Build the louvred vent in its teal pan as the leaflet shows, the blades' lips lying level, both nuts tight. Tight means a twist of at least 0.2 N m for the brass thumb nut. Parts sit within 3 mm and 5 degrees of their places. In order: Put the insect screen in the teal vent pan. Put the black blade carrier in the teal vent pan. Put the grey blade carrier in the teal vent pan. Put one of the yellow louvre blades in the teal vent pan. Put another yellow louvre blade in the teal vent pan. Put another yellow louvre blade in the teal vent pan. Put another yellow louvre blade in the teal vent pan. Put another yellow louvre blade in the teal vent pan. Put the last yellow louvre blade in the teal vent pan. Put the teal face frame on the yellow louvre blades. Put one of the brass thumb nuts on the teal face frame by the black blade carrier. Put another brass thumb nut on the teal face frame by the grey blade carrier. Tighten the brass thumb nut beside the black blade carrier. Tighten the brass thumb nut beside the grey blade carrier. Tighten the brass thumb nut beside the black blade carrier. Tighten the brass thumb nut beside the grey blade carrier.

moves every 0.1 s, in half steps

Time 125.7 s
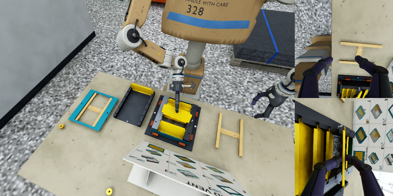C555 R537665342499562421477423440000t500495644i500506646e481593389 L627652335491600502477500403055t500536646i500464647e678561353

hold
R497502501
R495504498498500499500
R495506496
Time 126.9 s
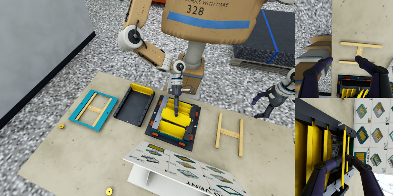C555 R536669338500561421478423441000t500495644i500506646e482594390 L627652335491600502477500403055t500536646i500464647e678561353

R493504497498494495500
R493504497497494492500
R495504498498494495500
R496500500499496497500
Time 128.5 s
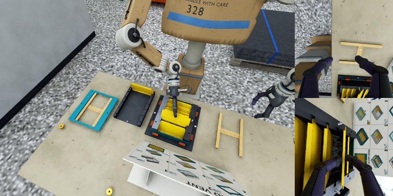C555 R536669338506560420477423441000t500493645i500507646e480591389 L627652335491600502477500403055t500536646i500464647e678561353

R501486513t500496500i500504500
R500484520503500499500t500492500i500509499
R480484535511500496500t500490500i500509500
R456488553522500490500i500506500e416494539
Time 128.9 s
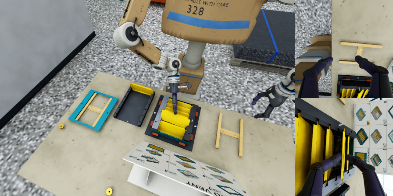C555 R534666342507563422476425438012t500485645i500514646e476590389 L627652335491600502477500403055t500536646i500464647e678561353

R431490570533500486500t500498501e380498575
R415492582541500483500e371490595
R406492587546500481500e387468589
R406494587548500482500e408446572
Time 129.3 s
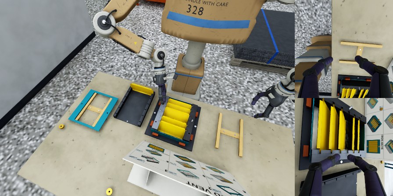C555 R518665359515580442469448420017t500483646i500516646e452586406 L627652336491600502477500403055t500536646i500464647e678561353

R406496587547500484500e425434565
R405494589549500483500
R412496583547500484500
R420496576542500484500
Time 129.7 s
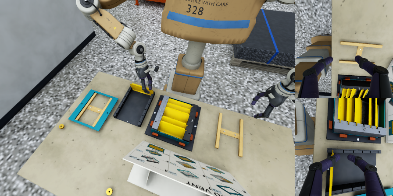C555 R499664377526592470464480409017t500483646i500516646e438574421 L627652335491600502477500403055t500536646i500464647e678561353

R435496561534500489500
R458496540523500493500
R480498520513500495500
R494498508
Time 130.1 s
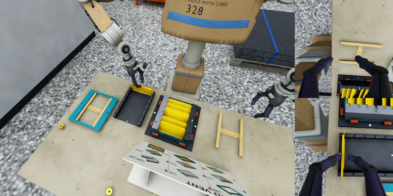C555 R490664386532594486464499407017t500483646i500516646e434569429 L627652335492600502477500403055t500536646i500464647e678561353

R498498504502500501500
R501498503
hold
hold
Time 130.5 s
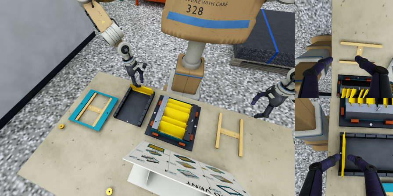C555 R490664386532594487464500407017t500483646i500516646e434569429 L627652335492600502477500403055t500536646i500464647e678561353

hold
R502498501
R503500499
hold
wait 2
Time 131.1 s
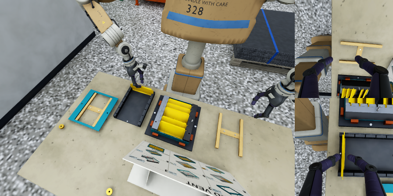C555 R490664386532594487464500407017t500483646i500516646e434570428 L627652335492600502477500403055t500536646i500464647e678561353

R501516503
R501534503
R501540503
R501534503
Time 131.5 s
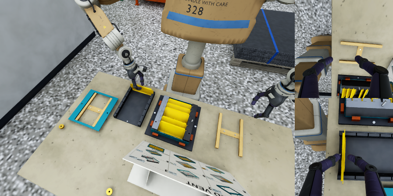C555 R490670386532594487464500407017t500483646i500516646e435573427 L627652335492600502477500403055t500536646i500464647e678561353

R501520503
R499506502
hold
Rt500506500i500496501
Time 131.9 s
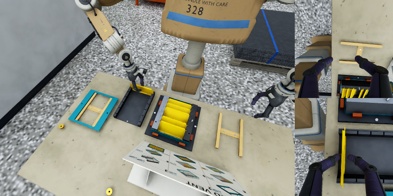C555 R490673386532594487464500407017t500483646i500516646e436574427 L627652335492600502477500403055t500536646i500464647e678561353

hold
Rt500506500i500495500
Rt500506500i500494500
Rt500505500i500494500
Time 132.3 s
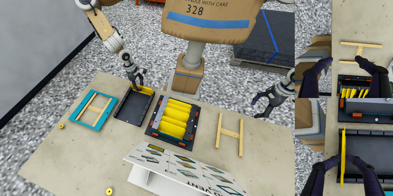C555 R490673386532594487464500407005t500490646i500512647e436574427 L627652335492600502477500403055t500536646i500464647e678561353

Rt500505500i500494500
Rt500502499i500496499
Rt500512494i500482491
Rt500523486i500467478
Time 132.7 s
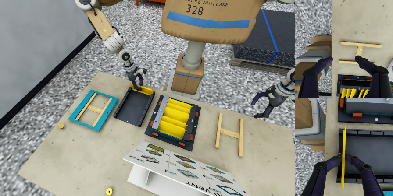C555 R490673386532594487464500407000t500493646i500508647e436574427 L627652335492600502477500403055t500536646i500464647e678561353

Rt500530479i500458467
hold
R502494501t500529480
R502476501
R502454501t500528481e494472499
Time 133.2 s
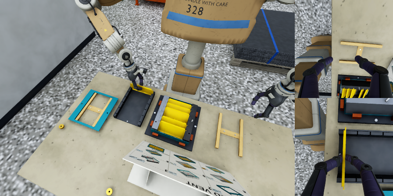C555 R490672386532594487464500407000t500495645i500507646e436574427 L627652335492600502477500403055t500536646i500464647e678561353

R504432500499500502500
R511422490494500504500
R531442461480500511500
R553472432466500517500
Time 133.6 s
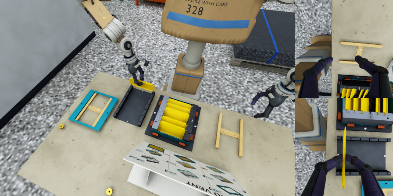C555 R492659382528594480464492407000t500495645i500507646e435567426 L627652336492600502477500403055t500536646i500464647e678561353

R567492414458502520500
R572500410453502522500
R573504412451502522500e564554421
R574504415451502522500e569560430
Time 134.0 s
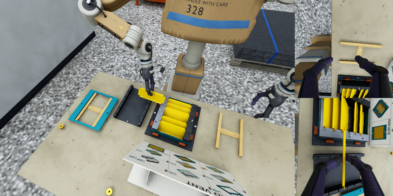C555 R507658362514586450467457416000t500495645i500507646e445576409 L627652335492600502477500403055t500536646i500464647e678561353

R579506424453502522500e580560435
R589508439455502521500e603542419
R598510472464502517500e624524411
R602510502475502513500e634520422
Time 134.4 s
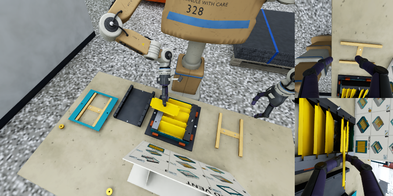C555 R525660348502569427474430433000t500495645i500507646e465586394 L627652335492600502477500403055t500536646i500464647e678561353

R595508519483502508500
R576510521487500505500
R541518507
R510522492
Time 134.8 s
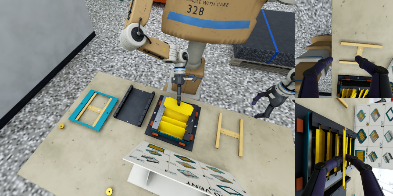C555 R541663351499561421477423441000t500495645i500507646e485591387 L627652335491600502477500403055t500536646i500464647e678561353

R496514489
hold
hold
hold
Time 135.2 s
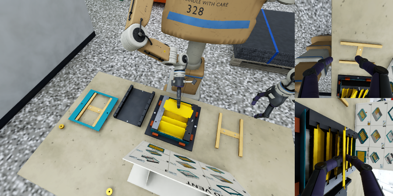C555 R540665349499561421477423441000t500495645i500507646e486591387 L627652335491600502477500403055t500536646i500464647e678561353

R498498504
hold
R496500500
R495504498
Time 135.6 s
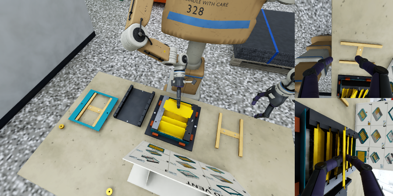C555 R540666349499561421477423440000t500495645i500507646e486591387 L627652335491600502477500403055t500536646i500464647e678561353

R495506496
R498506495
R498504495
R497504497e498506505
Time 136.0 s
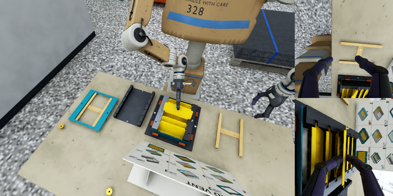C555 R540667347499561421477423441000t500495645i500507646e487591386 L627652335491600502477500403055t500536646i500464647e678561353

R497504497e498508505
R497504497
R498504495
R498504495
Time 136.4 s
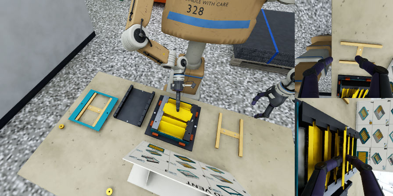C555 R539669345499561421477423441000t500495645i500507646e486592387 L627652335491600502477500403055t500536646i500464647e678561353

R495504496499496497500i500458467
R493504497498494495500
R492506499498494495500
R492506499498494495500
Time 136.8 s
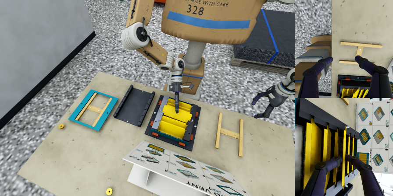C555 R538670344503560420477423441000t500495645i500507646e488589385 L627652335491600502477500403055t500536646i500464647e678561353

hold
R497498501
hold
hold
hold
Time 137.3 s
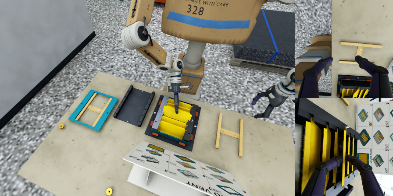C555 R538670344505560420477423441000t500495645i500507646e488587384 L627652335491600502477500403055t500536646i500464647e678561353

hold
R497498503
R496498505
hold
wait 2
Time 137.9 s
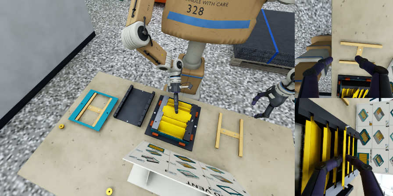C555 R538670344505560420477423441000t500495645i500507646e488587384 L627652335491600502477500403055t500536646i500464647e678561353

R500494504t500515492i500476486
R501492507t500501500i500499500
R500490509t500498500i500502500
R500490509t500496500i500504500
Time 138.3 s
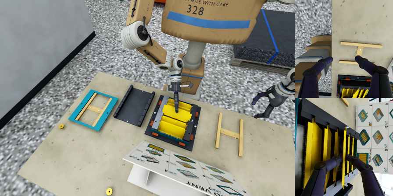C555 R538669345505560420477423441000t500493646i500509647e488587384 L627652335491600502477500403055t500536646i500464647e678561353

R500492509t500491499i500508499
R502490510t500490500i500508500
R503486512i500505500
R502484514t500497501
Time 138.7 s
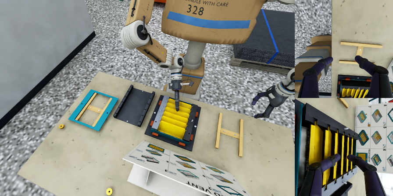C555 R539667347505560420477423441017t500483645i500516646e488586384 L627652335491600502477500403055t500536646i500464647e678561353

R501488512
hold
hold
hold
R493480497499494502500t500488500i500512500 L482490501500498500500
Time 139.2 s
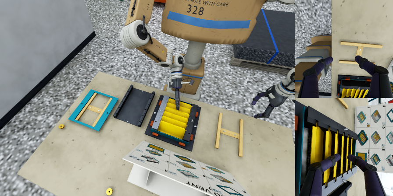C555 R539666348505560420477423441017t500483646i500516646e487586384 L627652335491600502477500403055t500536646i500464647e678561353

R488464488498488505500t500481500i500519500 L463484499500496500500
R486466478495476511500 L447480496500494500500
R486478474497466516500e471466496 L441478495500492500500
R486480467495460520500e446486513 L439476494500492500500
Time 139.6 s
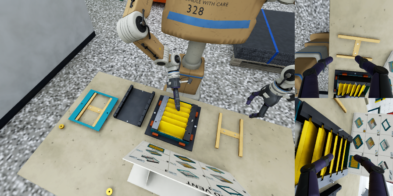C555 R537661343513559421493421440053t500465646i500534647e484577381 L618649334491600502481500402055t500536646i500464647e670560349

R481478460491450525500e438480516 L422468493500490500500e427472471
R480472452489440528500e441462513 L403462491500488500500e406456470
R479474449490436531500e440458517 L398462489500488500500e401458475
R479474449492434532500e448460518 L398460489500488500500e398468487
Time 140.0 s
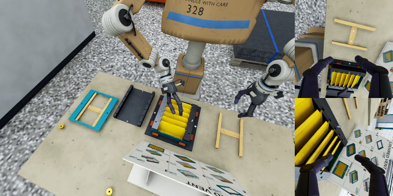C555 R534656333533559426532420450055t500464646i500535646e472571384 L599642331492600501489500401055t500536646i500464647e652552343

R481474450492434532500e458464516 L398460489500488500500e400476492
R481472450491434533500e471470511 L399460490499486502500e396470501
R479472453492436532500e484474506 L409466492497488501500e406472508
R481470460492438532500e496478500 L420468492497490501500
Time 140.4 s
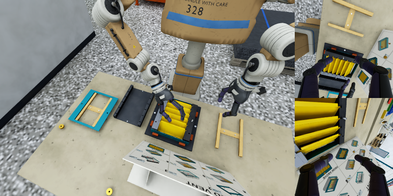C555 R531651322550565442568430480055t500464646i500535646e465564387 L577634328492600500499500400055t500536646i500464647e631546343

R480470467492438532500e508482493 L441476495500492500500
R480472476492438532500e516482490 L462482496
R481470483492436532500e525484483 L483490499499498502500
R482474492492436532500e532486482
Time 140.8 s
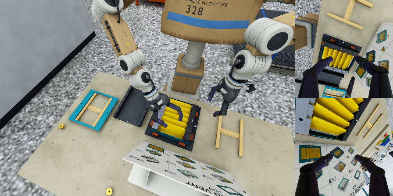C555 R526646317556574463583448520055t500464646i500535646e467560385 L567631327492600500503500400055t500536646i500464647e621544345

R479472497491436533500e540482479
R479472504491438533500e546480477
R479470508491436533500e553478476
R476474513491436533500e556476477
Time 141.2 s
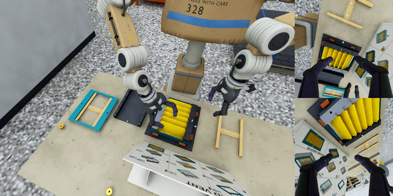C555 R520641317550585482573470561055t500464646i500535646e474555382 L567631327491600500503500400055t500536646i500464647e622544345

R476474520493436534500e562474480
R477472522493436534500e558474478
R477474522491436533500e555474485
R474476523491436533500e551478488
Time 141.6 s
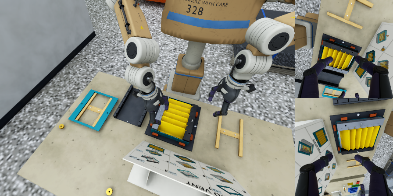C555 R515636321533594496542489590055t500464646i500535646e484548379 L567631327491600500503500400055t500536646i500464647e622545345

R476476524491438533500e545478492
R479476523492442532500e540480494
R482482520495454526500e528490495
R489488515496470518500
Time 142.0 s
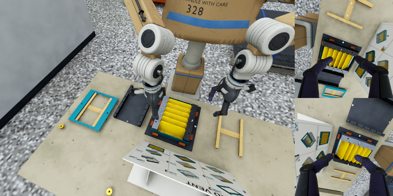C555 R509631324513599500504500600055t500464646i500535646e489543378 L568631327491600500503500400055t500536646i500464647e622544345

R495496511498484510500
hold
hold
hold
hold
